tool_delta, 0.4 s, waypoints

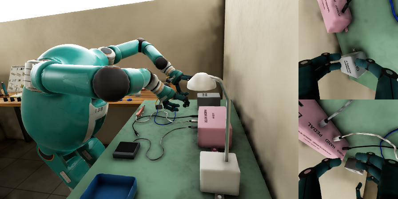R 119 335 825, 66 72 22, -64 40 65, 30, tips 0 -24 130, 12 23 131, -12 23 130. L 195 320 1007, 60 64 -48, -44 77 47, 30, tips 0 24 130, 12 -23 130, -12 -23 130. Base. Camera 434, -3 32 95, 100 9 0

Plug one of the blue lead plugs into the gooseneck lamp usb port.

R491505499506491485499t500500500i500499500m500500500 L500500500500500500501t500500499i500500500m500500500 B500500500
